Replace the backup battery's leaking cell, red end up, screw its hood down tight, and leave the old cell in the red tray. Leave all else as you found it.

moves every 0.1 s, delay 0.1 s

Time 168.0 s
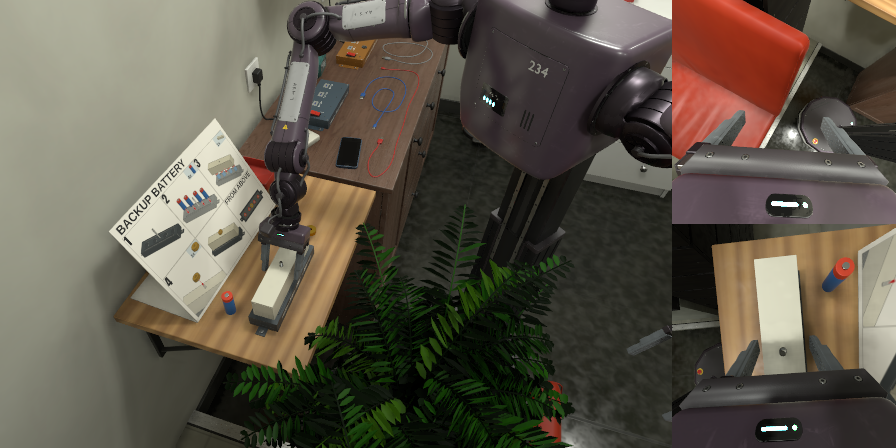C547 R472739430488593464405500532072e492626511 L642707345444583496489498599110e654581336

hold
R500499501500500500460
R500499501500500500460
R500499501500500500460
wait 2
R500500501499500500460
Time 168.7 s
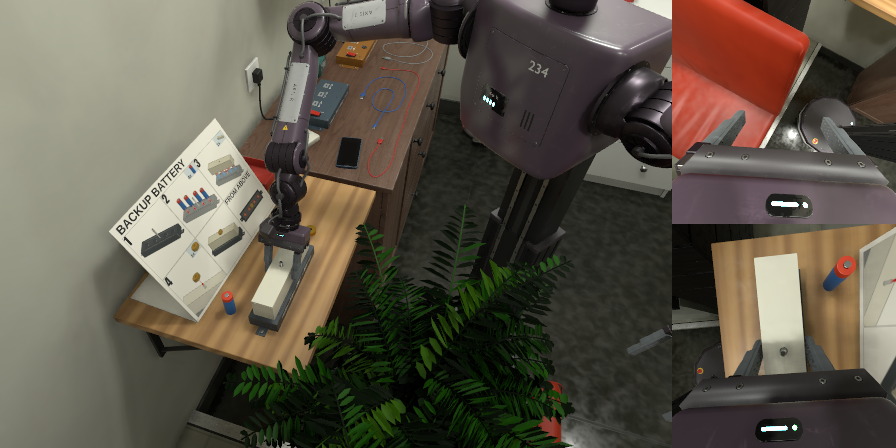C547 R472739430488593465405500532052e492626511 L642707345444583496489498599110e654581336

R500500501499500500490
R501500501500500500490
R501500501500500500490
hold
R500500502
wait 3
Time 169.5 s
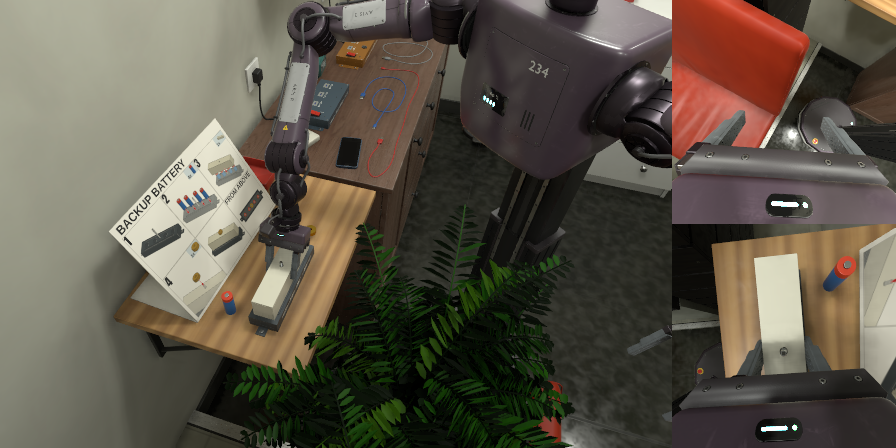C547 R472739430488593464405500532052e492626511 L642707345444583496489498599110e654581336

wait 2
R500498501
R500496501e498496497
R500493501
R501489501
R501483501
R501477501
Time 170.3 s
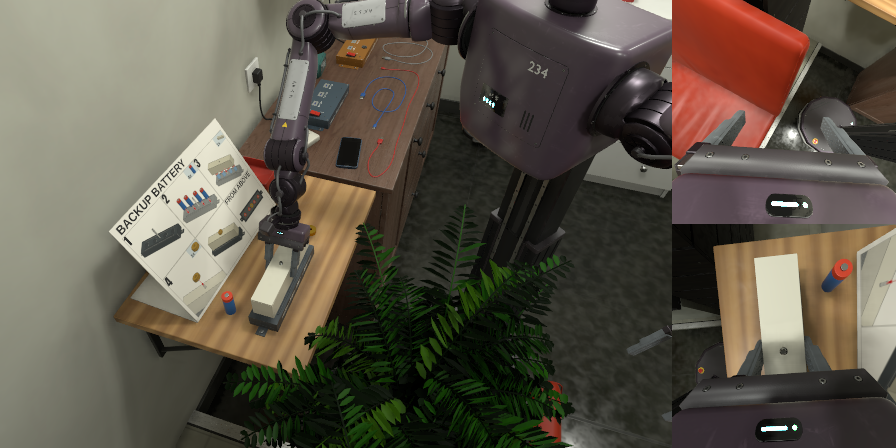C547 R472737430488593465405500532052e492624512 L642707345444583496489498599110e654581336

R500468501
R501461502
R503464504
R507474507
R517486516
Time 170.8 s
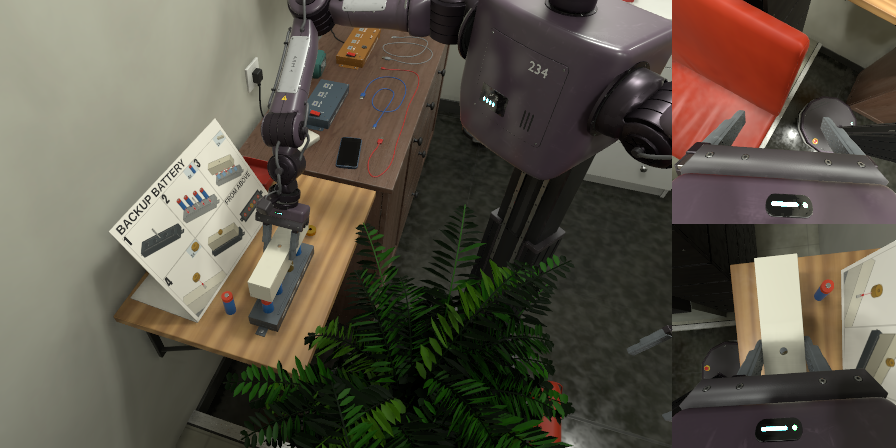C547 R472720430488593464405500532052e493617519 L642707345444583496489498599110e654581336

R527495525
R534506532
R536513534e515501527
R535518534e515501525
R534521532e515504521
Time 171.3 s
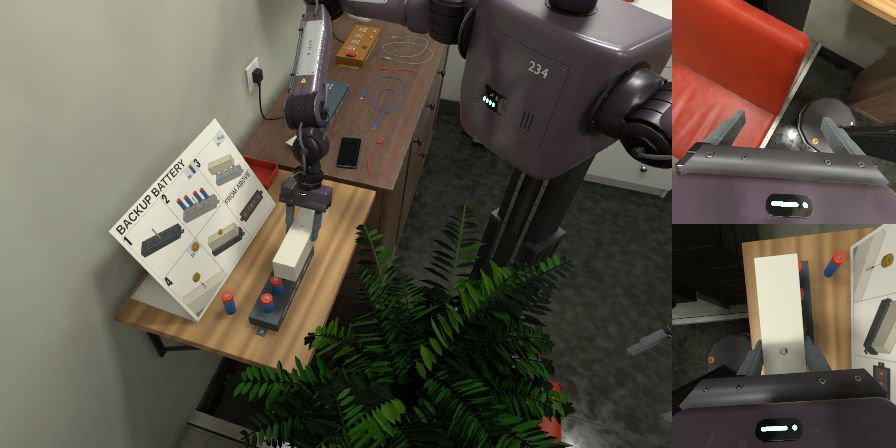C547 R487720444488593465405500532052e499615533 L642707345444583496489498599110e654581336

R533526531e513504518
R531529529e511506514
R527530525e509512507
R522531520
R513526513
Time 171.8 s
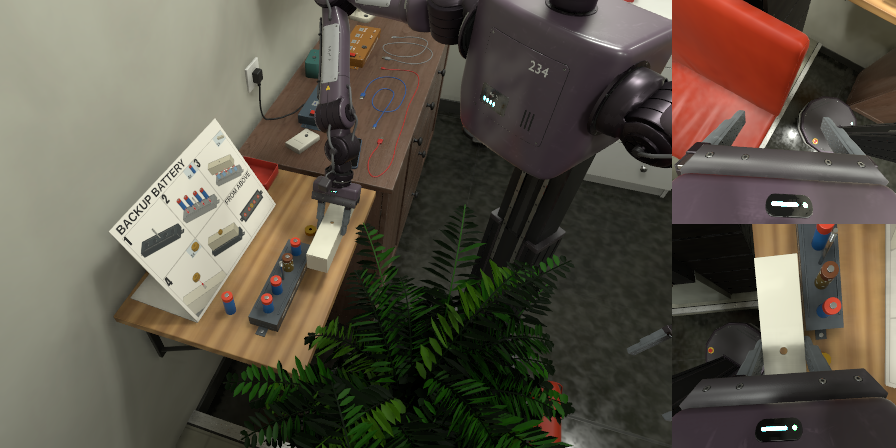C547 R503734460488593465405500532052e506619541 L642707345444583496489498599110e654581336

R506520506
R502514502
R501509501
R501504501
hold
